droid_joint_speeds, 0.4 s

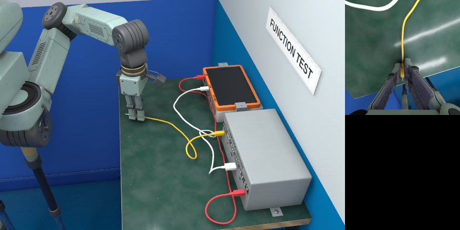R joints -92 111 58 127 54 100 -37, 514 106 22, 0 0 -100, -13 -99 0, 9. Torso joints 619. Base. Camera 698 -650 685, -8 75 -66, 99 10 0

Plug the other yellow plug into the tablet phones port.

[0.31, -0.05, -0.11, -0.40, 0.04, 0.34, 0.96, 1.00, 0.001, 0.000, 0.000, 0.000]
